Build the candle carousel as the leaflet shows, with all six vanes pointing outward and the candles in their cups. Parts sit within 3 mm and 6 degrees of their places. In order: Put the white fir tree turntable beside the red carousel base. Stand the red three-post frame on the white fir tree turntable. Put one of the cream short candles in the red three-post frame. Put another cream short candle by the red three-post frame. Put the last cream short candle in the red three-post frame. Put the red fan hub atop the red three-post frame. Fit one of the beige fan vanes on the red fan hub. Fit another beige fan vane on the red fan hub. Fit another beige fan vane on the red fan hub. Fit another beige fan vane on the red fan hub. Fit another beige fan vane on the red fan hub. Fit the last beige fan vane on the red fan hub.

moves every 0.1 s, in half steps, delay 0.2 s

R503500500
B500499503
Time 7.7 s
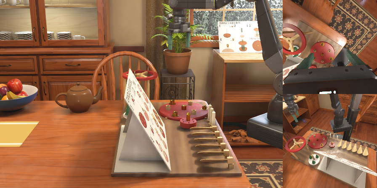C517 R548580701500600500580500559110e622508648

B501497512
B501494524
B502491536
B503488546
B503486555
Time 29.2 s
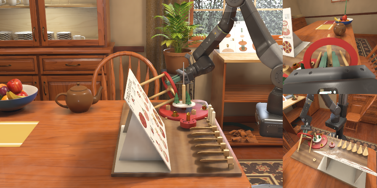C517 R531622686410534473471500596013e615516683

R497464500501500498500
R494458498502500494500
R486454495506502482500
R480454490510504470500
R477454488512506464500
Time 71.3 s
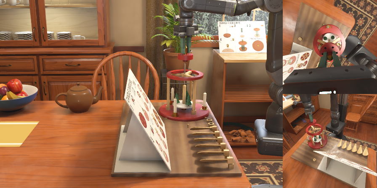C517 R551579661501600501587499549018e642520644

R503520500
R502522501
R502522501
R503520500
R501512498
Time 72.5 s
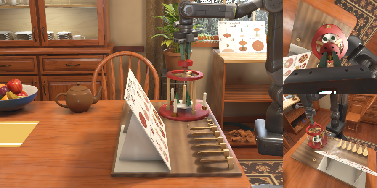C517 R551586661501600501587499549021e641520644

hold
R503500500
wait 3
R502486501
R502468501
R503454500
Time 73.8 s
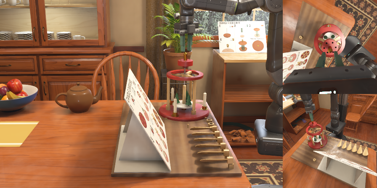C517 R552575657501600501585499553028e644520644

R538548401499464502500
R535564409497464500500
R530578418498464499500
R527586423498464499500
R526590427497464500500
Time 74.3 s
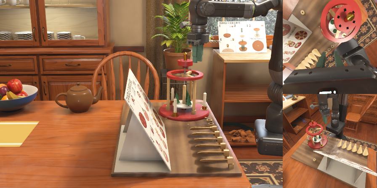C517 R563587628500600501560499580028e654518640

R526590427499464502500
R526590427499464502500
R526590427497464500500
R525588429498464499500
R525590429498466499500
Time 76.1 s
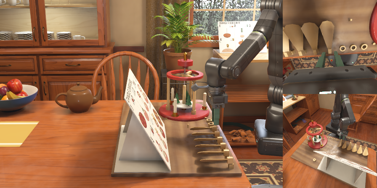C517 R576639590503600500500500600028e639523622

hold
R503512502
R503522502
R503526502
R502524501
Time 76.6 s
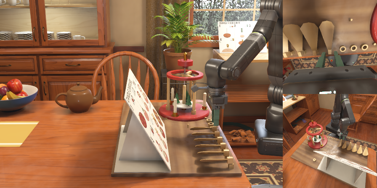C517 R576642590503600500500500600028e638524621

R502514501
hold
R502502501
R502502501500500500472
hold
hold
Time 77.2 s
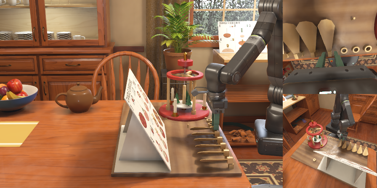C517 R576645590503600500500500600028e636525620

hold
hold
hold
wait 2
R499488502
R499472502
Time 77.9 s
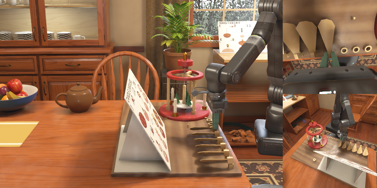C517 R576645590503600500500500600011e636525619

R496456509500494500500
R493444520500484500500
R490426537500470500500
R485410551502458501500
R482402559502452501500
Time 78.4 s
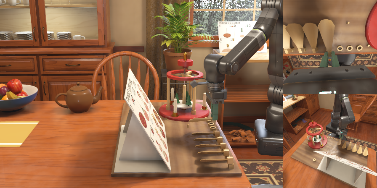C517 R575634593503600500491500600011e640522624

R481400560500450500500
R481402560500450500500
R481402560502452501500
R479402559503452500500
R479402559503450500500
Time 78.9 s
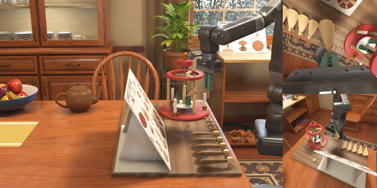C517 R569606609502600501448500585011e651519635

R479402559502450501500
R481402560502450501500
R479408566500450500500
R472416571500448500500
R464442586502446501500
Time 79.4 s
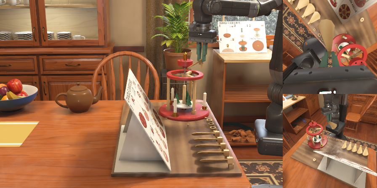C517 R564578626500600503414499552011e655518640

R456470597503448500500
R456500594502454501500
R461524580502462501500
R479536549502478501500
R493536517
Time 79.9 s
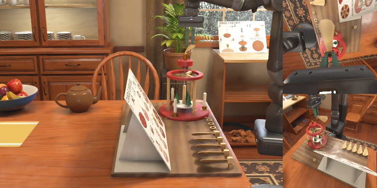C517 R552568652499600502400499504011e645519642

R500522500
R501510498
hold
hold
hold
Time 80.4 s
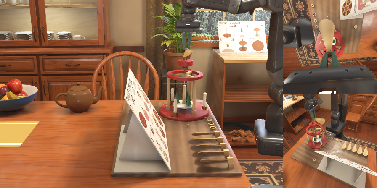C517 R551573654498600503400498501011e644520643

hold
R503502500
R504502498500498500500
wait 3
R500520500500502500500
R499536502
R499532502
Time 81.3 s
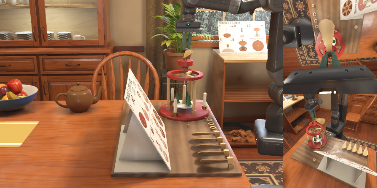C517 R551573654498600503400498500011e644519643

R502520501
R503514500
R501512498
R501512498
R502514497503500500500
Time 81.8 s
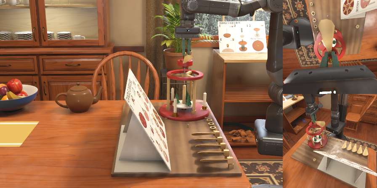C517 R551580654498600503400498501011e644520643

R502512497
R501512498503500500500
R501510498
R501508498502500501500
hold
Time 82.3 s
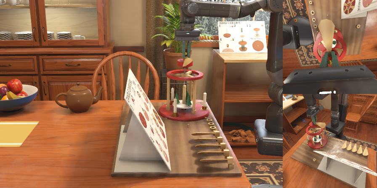C517 R551583653499600505400499501011e644520642

hold
hold
R502502501500500500510
R502502501500500500503
hold
hold
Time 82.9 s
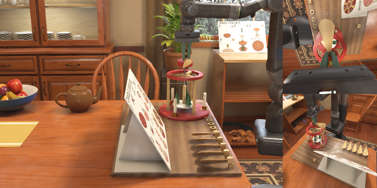C517 R551584653498600506400498501014e644520642

hold
hold
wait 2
R501486498
R502470497500502500500
R508452489500514500500
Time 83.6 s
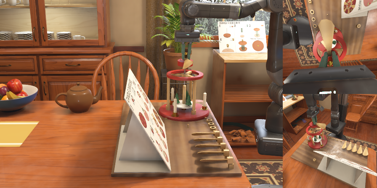C517 R551584653499600506400498501014e644520642

R513444475498528499514
R525466439498538499500
R538494404497544500500
R546508387497548500500
R543518388498550499500
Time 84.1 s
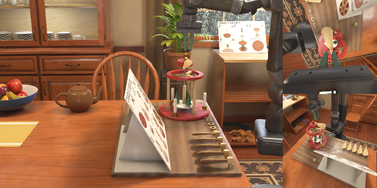C517 R554573646500600505402499520014e646519641

R537540396497550500500
R534564403497552500500
R528582414497552500500
R522594422497548500500
R522598427497548500500
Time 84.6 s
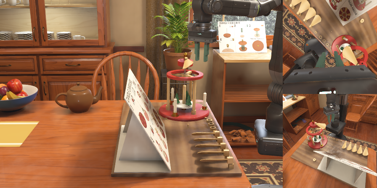C517 R564581616501600504422499563028e653518638

R521598428496548502500
R522598429496548502500
R522598429497548500500
R521598428499548502500
R519598430498548503500
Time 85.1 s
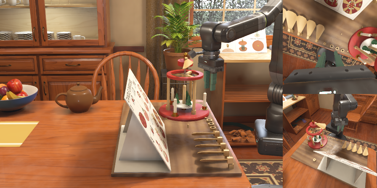C517 R571610593501600501463499593028e647520629

R518596441497540500500
R516590455497530498500
R509572474498518496500
R503548492500508497500
R500522500
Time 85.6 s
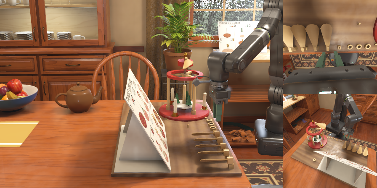C517 R575633577501600500497500600028e640524618

R502506501
hold
hold
R500502503
hold
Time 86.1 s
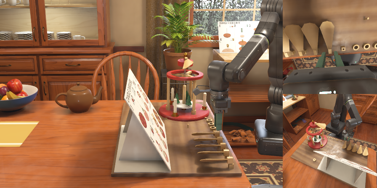C517 R575639576503600500501500600028e637526615

R500502503
R499502504
hold
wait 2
R503512500
R506522499
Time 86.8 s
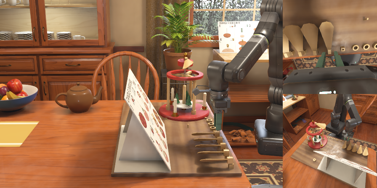C517 R575639576503600500501500600028e637526615

R504526501500498500500
R502524501
R502516501
hold
hold
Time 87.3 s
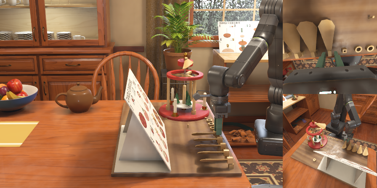C517 R576645576503600500500500600028e635527613

R502500501500500500472
hold
hold
hold
hold
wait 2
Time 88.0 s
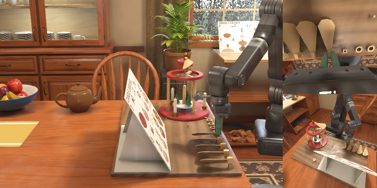C517 R576645576503600500500500600011e635527613

hold
R499488502
R499470502497502500500
R497448508499506502500
R495430514500514500500
R496408522500526500500
R493390530502534501500
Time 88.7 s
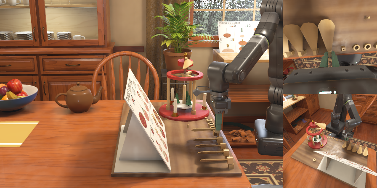C517 R575638577502600499502501600011e637525616

R492382534502538501500
R492382534502538501500
R492382534502538501500
R490382535501538498500
R490382535501540498500
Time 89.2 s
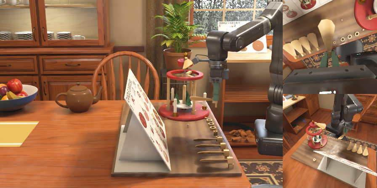C517 R573608584501600499533500595011e648520628

R491384536502540501500
R489390549502540501500
R483404567503544500500
R475438591503544500500
R468472611502542501500
